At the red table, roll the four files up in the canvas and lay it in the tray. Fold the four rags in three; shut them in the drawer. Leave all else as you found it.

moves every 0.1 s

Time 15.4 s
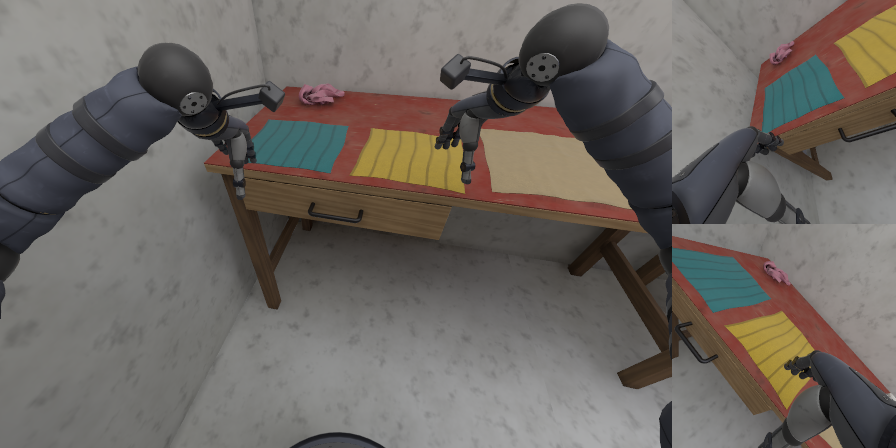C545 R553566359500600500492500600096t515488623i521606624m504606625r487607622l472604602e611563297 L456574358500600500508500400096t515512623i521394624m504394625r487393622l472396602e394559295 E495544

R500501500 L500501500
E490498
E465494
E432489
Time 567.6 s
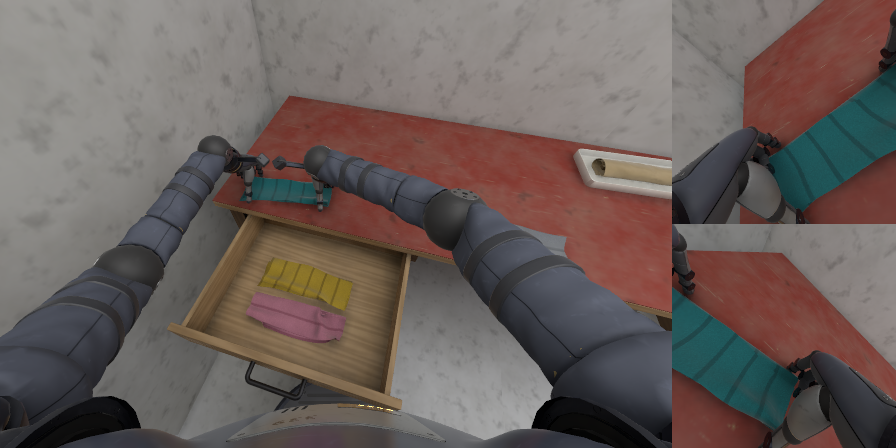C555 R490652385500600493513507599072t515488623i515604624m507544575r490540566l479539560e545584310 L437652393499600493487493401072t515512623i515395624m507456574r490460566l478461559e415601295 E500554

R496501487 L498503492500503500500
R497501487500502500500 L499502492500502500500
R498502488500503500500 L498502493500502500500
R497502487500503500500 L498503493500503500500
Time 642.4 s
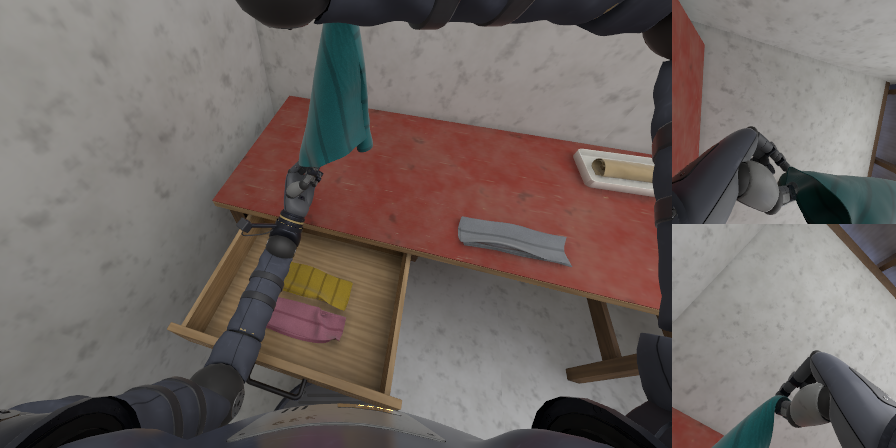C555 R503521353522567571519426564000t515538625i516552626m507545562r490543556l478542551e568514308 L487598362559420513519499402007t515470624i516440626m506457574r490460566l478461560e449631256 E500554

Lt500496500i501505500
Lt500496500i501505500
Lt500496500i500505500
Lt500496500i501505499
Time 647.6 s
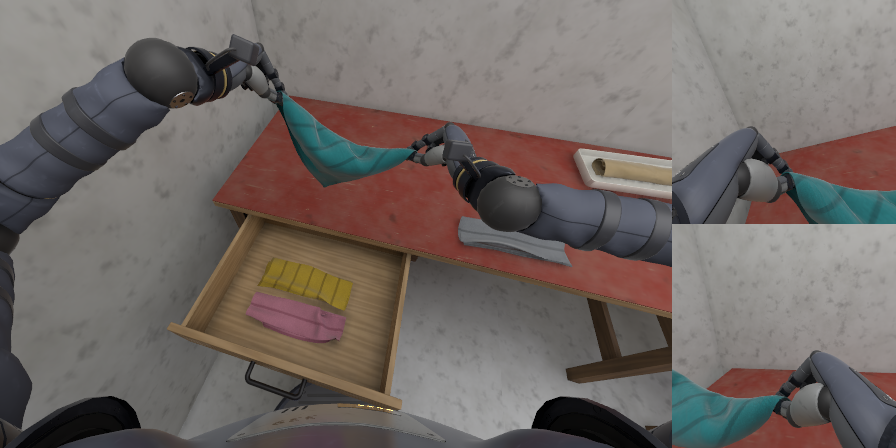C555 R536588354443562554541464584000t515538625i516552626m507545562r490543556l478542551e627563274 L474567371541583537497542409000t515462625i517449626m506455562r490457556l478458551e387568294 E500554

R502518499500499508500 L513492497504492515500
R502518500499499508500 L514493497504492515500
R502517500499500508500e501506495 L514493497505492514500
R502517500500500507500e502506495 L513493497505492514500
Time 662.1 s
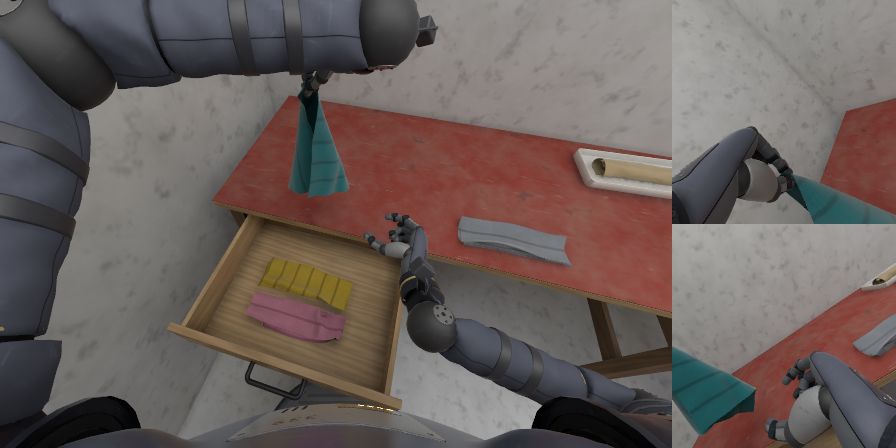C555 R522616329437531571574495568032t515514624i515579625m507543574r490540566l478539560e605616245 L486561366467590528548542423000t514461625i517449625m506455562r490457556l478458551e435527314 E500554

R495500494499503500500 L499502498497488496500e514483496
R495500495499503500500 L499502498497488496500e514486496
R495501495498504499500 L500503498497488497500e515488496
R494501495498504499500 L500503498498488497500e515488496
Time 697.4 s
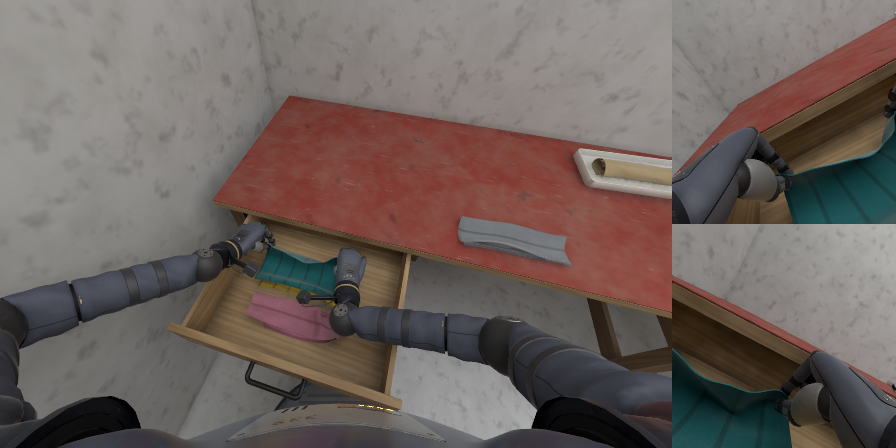C555 R504676345494577564523439576000t513541624i517551626m506545563r490543556l478542551e572623273 L452669352531591527473535410000t511460625i518451625m506455562r490457556l478458551e381593270 E500554

R501507503504500499500 L501502504501500500500
R500504501502500499500
R500502500 L500501500
hold
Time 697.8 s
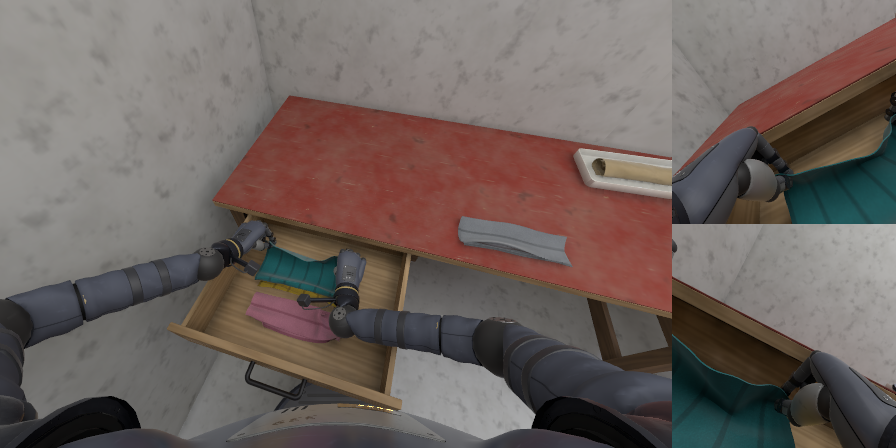C555 R504677346495575566522436574000t513541624i517551626m506545563r490543556l478542551e570623273 L452669353531591528473536411000t511460625i518451625m506455562r490457556l478458551e382594270 E500554

hold
hold
R500499497499500500500e502498503 L499501497
R499497494 L498500493
R498495492498500501500 L497500491
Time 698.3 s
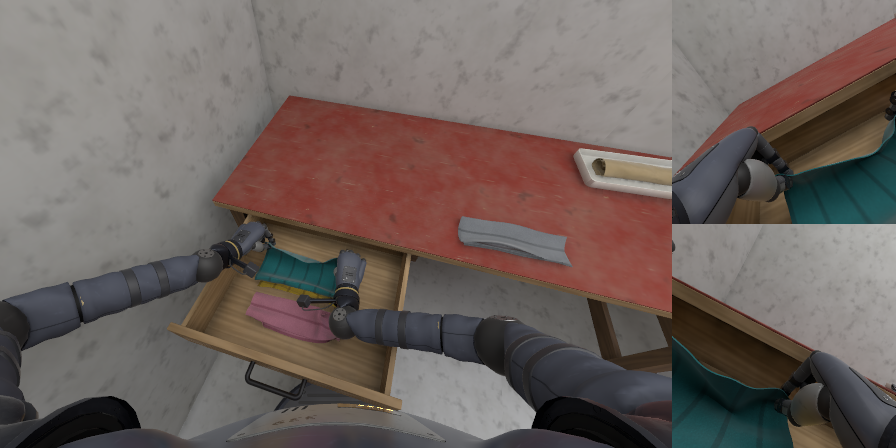C555 R503677344495575566522437574000t513541624i517551626m506545563r490543556l478542551e570623273 L452669352531591528473536411000t511460625i518451625m506455562r490457556l478458551e381594269 E500554

R498495490497500501500 L497500490501500500500
R498495489498500501500 L498500490502500499500
R497496488498500501500 L497502490502500499500
R497498488 L497503489503500499500
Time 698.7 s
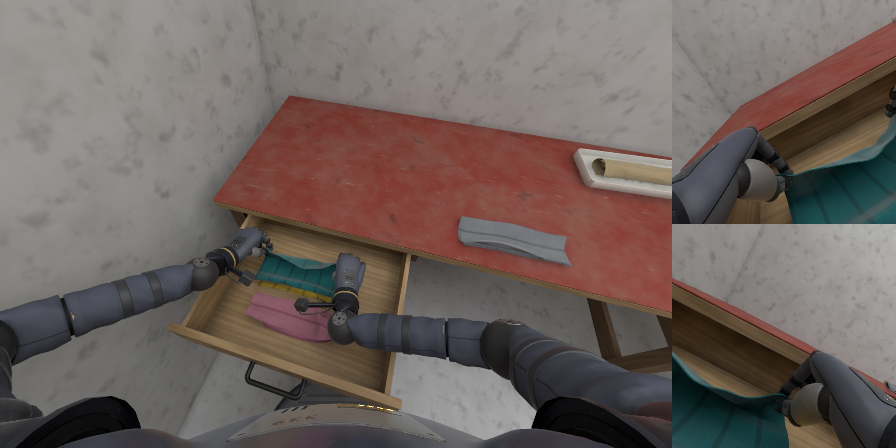C555 R502674340493578563523440577000t513541624i517551626m506545563r490543556l478542551e573623272 L451669348531590529473538411000t511460625i518451625m506455562r490457556l478458551e379595264 E500554

R497499489499500500500 L497503489503500499500
R497499488499500500500 L497504489503500499500
R497500488499500500500 L497505489504500499500
R497502488 L498506489505500498500
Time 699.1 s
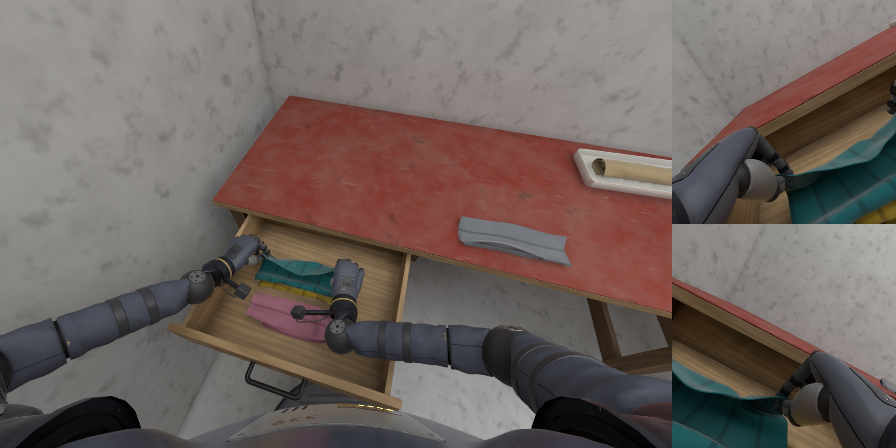C555 R501674334493579561523441578000t513541624i517551626m506545563r490543556l478542551e573624269 L449670343533588534474543414000t511460625i518451625m506455562r490457556l478458551e379600255 E500554

R497503488 L498507489505500498500e507517474
R497503488 L498508490505500498500
R497505489501500500500 L497509490505499499500
R497506489e495502497 L496511490504499499500
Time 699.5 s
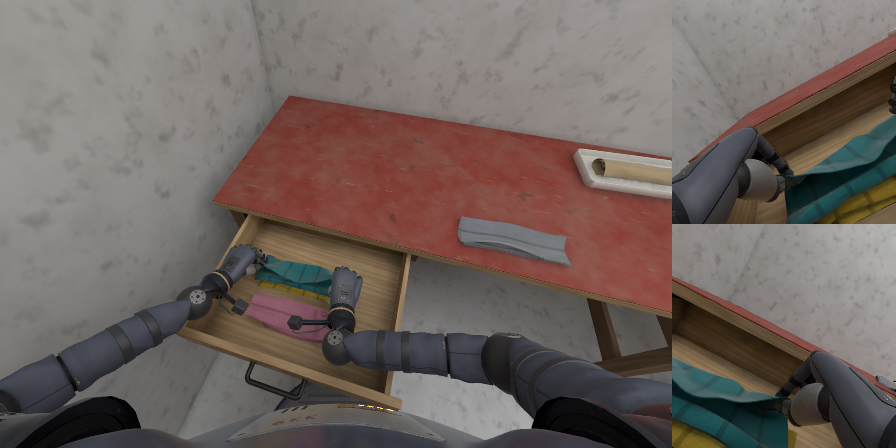C555 R500675329493578562523441577000t513541624i517551626m506545563r490543556l478542551e572625267 L448673339534585540475550417000t511460625i518452625m506455562r490457556l478458551e383608243 E500554

R497507489502500499500e495502498 L497510491504500499500e509510483
R497506491502500499500 L498509492504500499500e502502495
R498506493 L499507494503500499500e497497503
R499504496501500500500 L499504497
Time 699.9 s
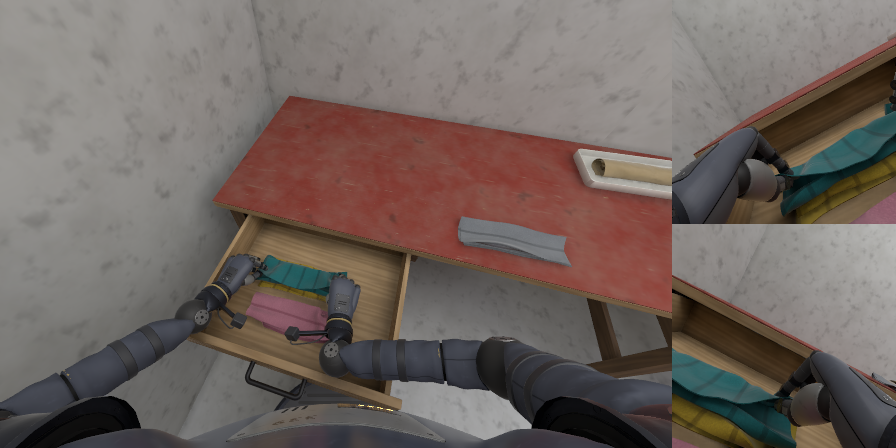C555 R499677325494577564523439576000t513541624i517551626m506545563r490543556l478542551e570626265 L447677335536582545477554419000t511460625i518452625m506455562r490457556l478458551e385610239 E500554

hold
hold
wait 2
R500501499t505524490i505477489m500500501r500500501 L500501499t506475489i504522488m500500501r500501501
R500501498t504511495i502490495m500499505r500498503l501499503 Lt505488495i501509496m500501505r500502503l500500502
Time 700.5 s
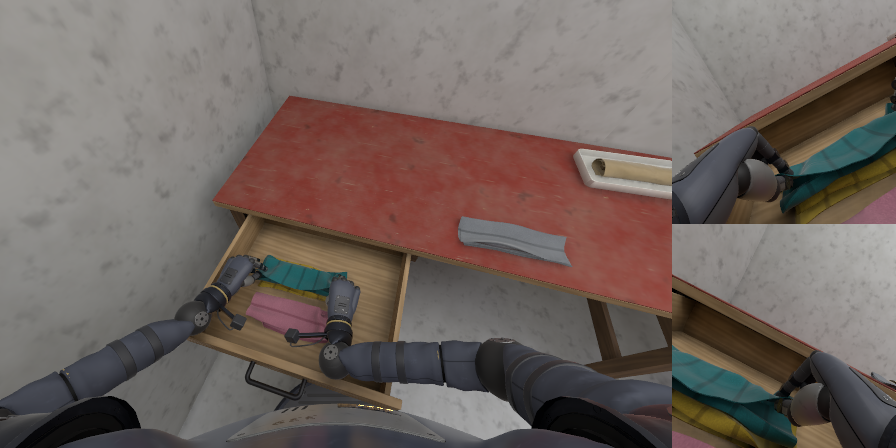C555 R498678325494576564523438576000t513541624i517551626m506545563r490543556l478542551e570626265 L447677335536582545477555420000t511460625i518452625m506455563r490457556l478458551e385609239 E500554

R499501497t502496499i499505499m500501507r500499505l501498507 L500501498t504503499i498492500m500501506r500501505l501503505
R499501497t503491500i499511500m500499509r500498505l500498505 L500501497t504509500i498486501m500502508r500502506l501503507
R499501498t503490500i499512500m500498505 L499501497t506509500i498484501m500501507r500501504
R500501498m500499504r500500502l500500502 L499502498m500500505l500500504
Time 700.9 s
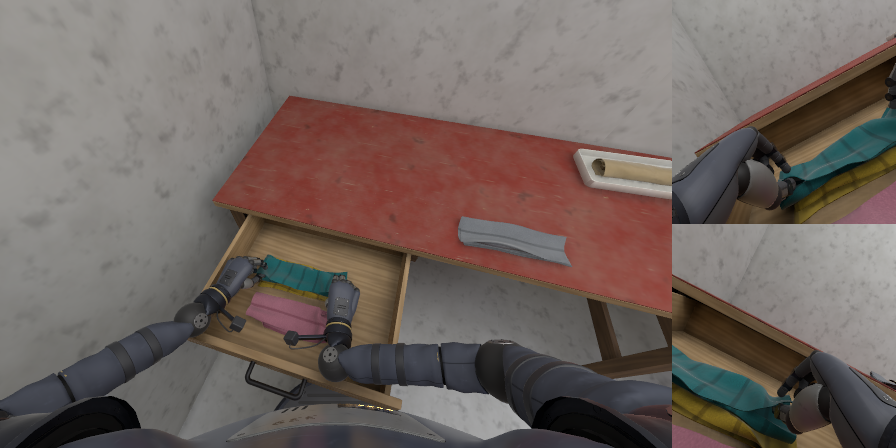C555 R498678324494576564523438575003t515533624i516560625m506543572r490541562l478540557e570627265 L447677334536582545477554419003t515467624i516440625m507457572r490459562l479461557e384609239 E500554

R499501497t500497500i499503500m500500502r500500502 L499502498t501502500i500497500r500500502l500500502
R499502496r500500502 L499501498r500500502
R498502495t500501500i500499500r500500502l500500501 Lt499499500r500500502
R498502494r500500502 L499501497r500500502
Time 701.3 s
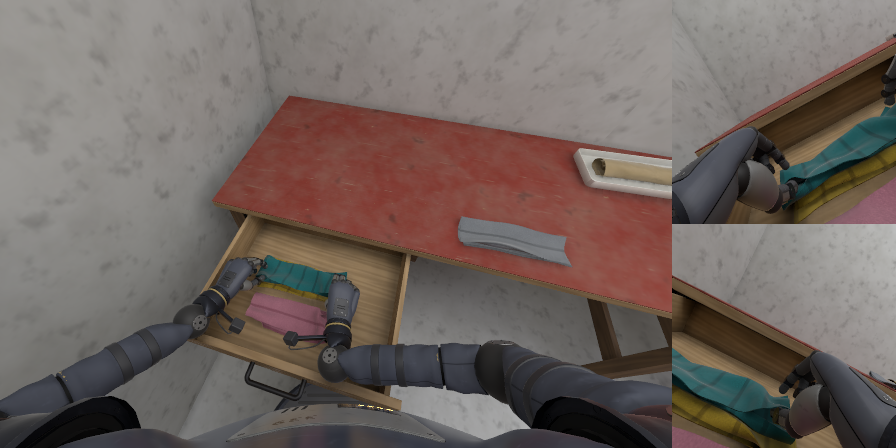C555 R498678323494576564523438575008t515531624i515563625m506543574r490541564l478540558e569627264 L446678333536582545476554419007t516469624i516437625m507456574r490459564l479461559e384609238 E500554

Li500501500
Rl501499501
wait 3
Rr500500501
L498499498
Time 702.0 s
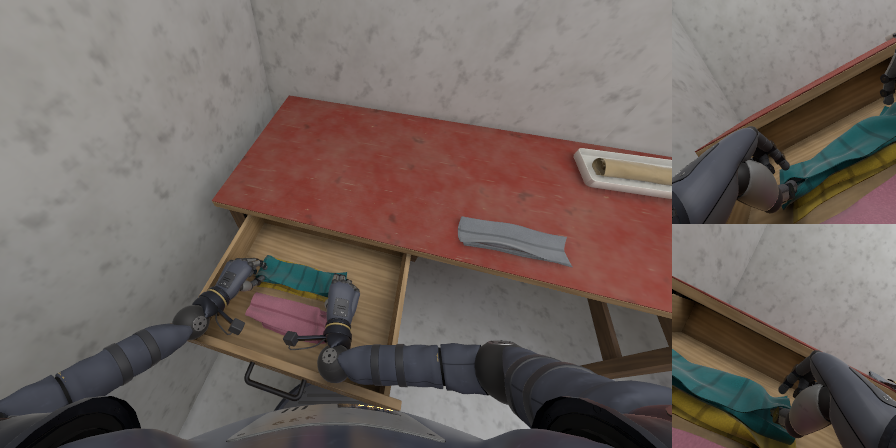C555 R498677323494576565523438575007t515531624i516563625m506543574r490541566l479539560e569627264 L446678332536582545476554419007t515469624i516438625m507456574r490459566l479461559e383609238 E500554

hold
hold
hold
R496503491498499500500 L498500496
R495502487497499500500 L497500493499500500500
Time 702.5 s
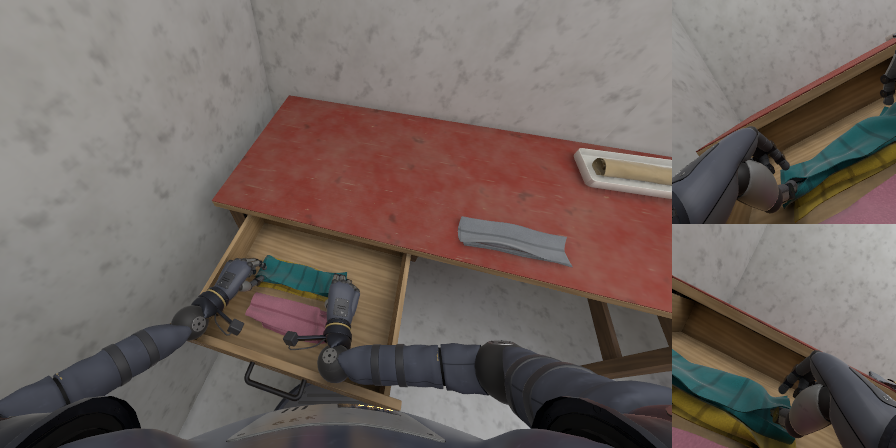C555 R498677323494577564523439575007t515531624i516563625m506543574r490541566l479539560e569627263 L446677332536582545476554419007t515469624i516438625m507456574r490459566l479461559e383608237 E500554

R494501482495499501500 L496499490497500501500
R493501479494500502500 L496498488497500501500
R495500482495500502500 L496499487496500501500
R496499486495500502500 L498499489496501501500
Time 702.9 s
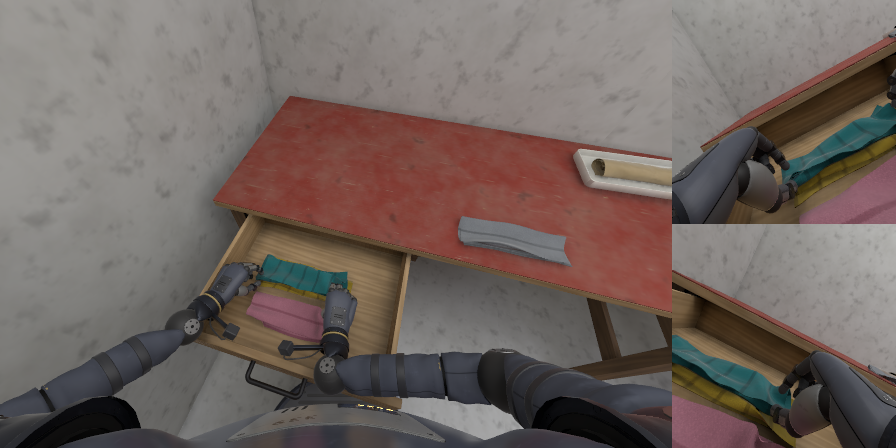C555 R496678316492581558524445580007t515531624i516563625m506543574r490541566l479539560e570628261 L445677328535585541476550417007t515469624i516438625m507456574r490459566l479461559e383607234 E500554

R498498488494500501500 L500496492496501501500e491490499
R498495487494500501500 L497495492495500502500e482480512
R499491490493500502500 L496492493495500502500e480475518
R500487493493500502500 L497488495494500502500e482474520
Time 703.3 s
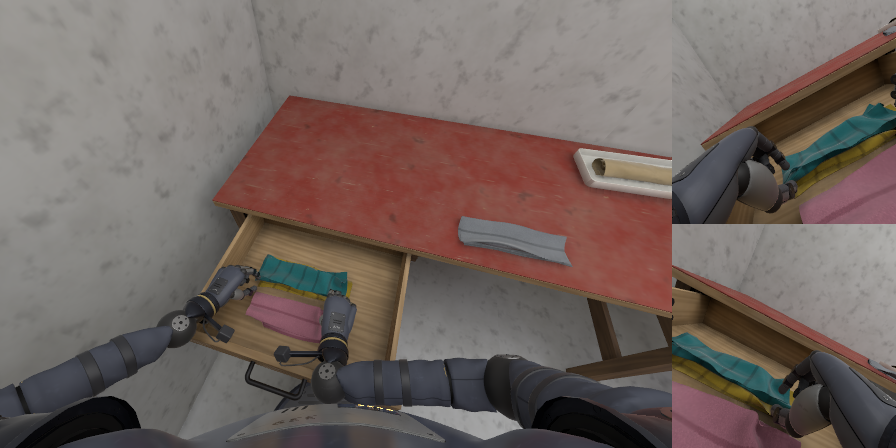C555 R495675310490586550525454585007t515531624i516563625m506543574r490541566l479539560e572628259 L443674324533588535474544414007t515469624i516438625m507456574r490459566l479461559e376600236 E500554

R502485495493500502500 L498486498493500502500
R503486496493500502500e509497504 L499486498493500502500
R503486496493500502500e508497505 L499486498494500502500
R502485496494500502500e507497503 L498486498494500502500
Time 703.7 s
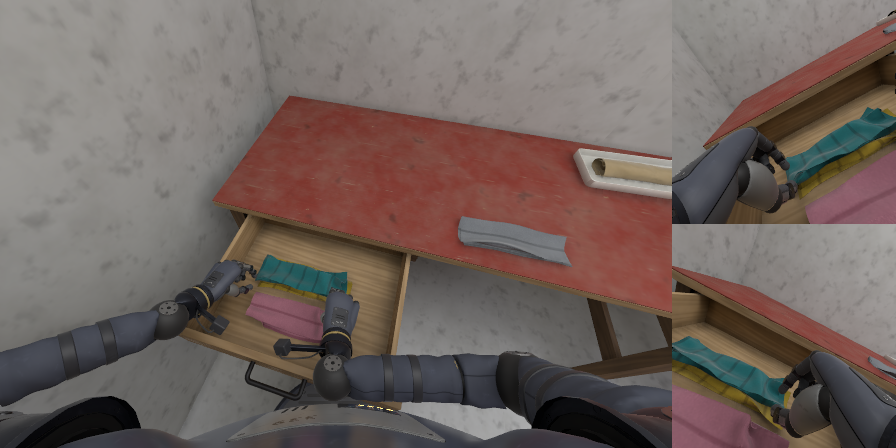C555 R495668307487590541527464589007t515531624i516563625m506543574r490541566l479539560e576627260 L443667322530592526473534410007t515469624i516438625m507456574r490459566l479461559e370589244 E500554

R502485495494500502500 L498486498494500502500
R502486496493500502500 L499486498494500501500
R502490497494500502500 L499489498495500501500
R502493498497500501500 L499493499496500501500
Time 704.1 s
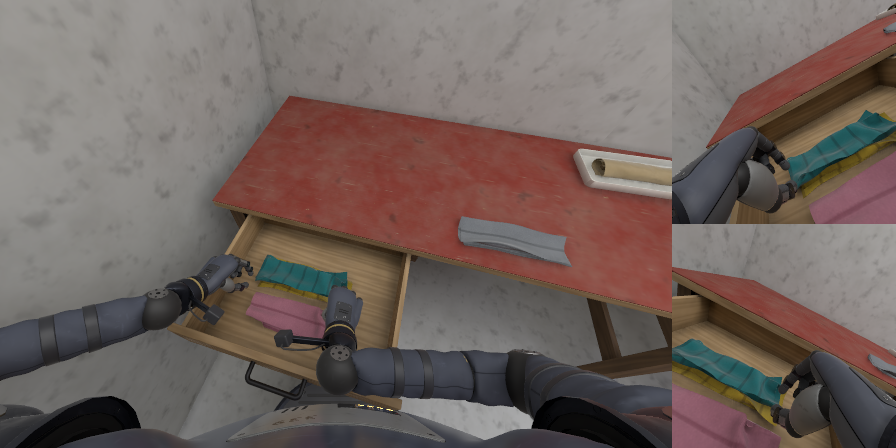C555 R496662305484593532527473592007t515531624i516563625m506543574r490541566l479539560e578626261 L442661321528594518472526408007t515469624i516438625m507456574r490459566l479461559e367581249 E500554

R501497498
R500500499499500500500 L500500500
hold
hold
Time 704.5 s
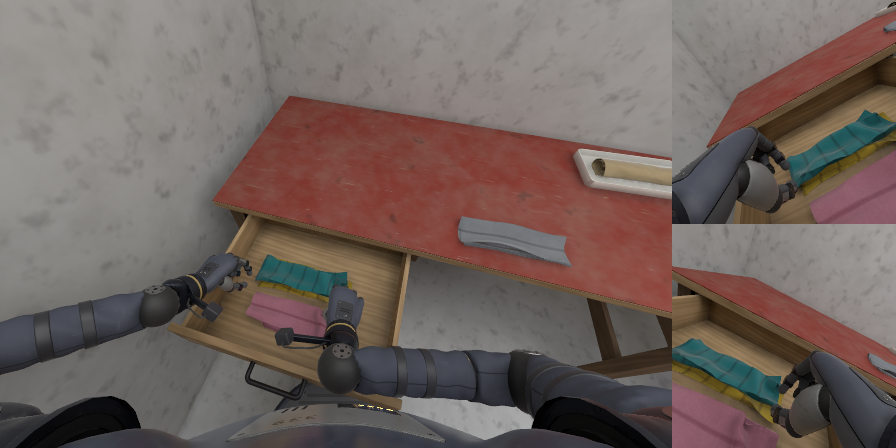C555 R496661305484594530528475593007t515531624i516563625m506543574r490541566l479539560e578626260 L442660321527595517472524407007t515469624i516438625m507456574r490459566l479461559e367579250 E500554

hold
hold
L501501500
L502502501
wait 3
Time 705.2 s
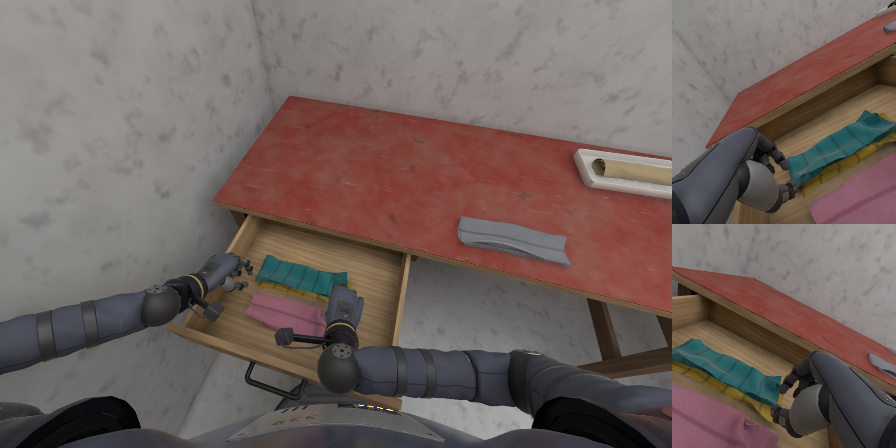C555 R496661305484594530528475593007t515531624i516563625m506543574r490541566l479539560e578626260 L442661321527595517472524407007t515469624i516438625m507456574r490459566l479461559e367580250 E500554

R500502500499500501500t499490500i499510500 L501502500499500500500t500509500i499491500
R499503501497500501500t499488500i499512500 L502503500497500501500t500512500i499488500
R499505502494500502500t500490500 L503505500494500501500
R499506502492500503500i500504500 L504507499491500501500
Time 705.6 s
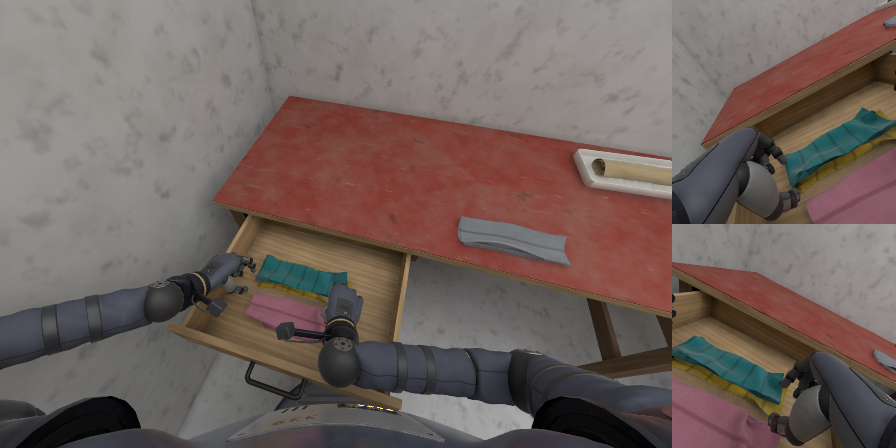C555 R496663305482595524528481594023t515520624i515574625m506543574r490541566l479539560e578626261 L443662321526596510472518406023t515480624i515427625m507456574r490459566l479461559e367580252 E500554

R499508502490500504500 L504508499489500502500
R498509502488500505500 L505509499487500503500
R498511503486501505500e502498506 L506511499485500503500
R498511503485500505500 L507512499485500503500
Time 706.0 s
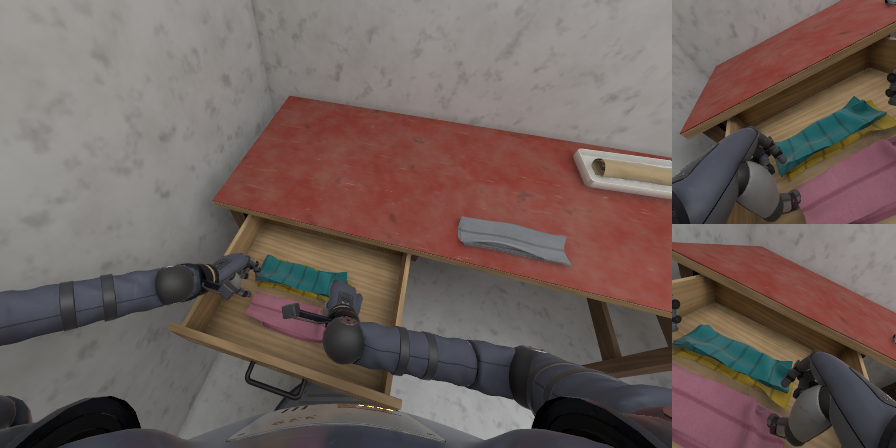C555 R495667305475597506529502596024t515520624i515574625m506543574r490541566l479539560e579625262 L445666320523597491472498404025t515481624i515426625m507456574r490459566l479461559e369578261 E500554

R498511504485500505500 L507512499484500503500
R498511503486500505500 L506512499484500503500
R498511503486500505500 L506511499485500502500e512496527
R498512503487500505500 L506512498486500502500
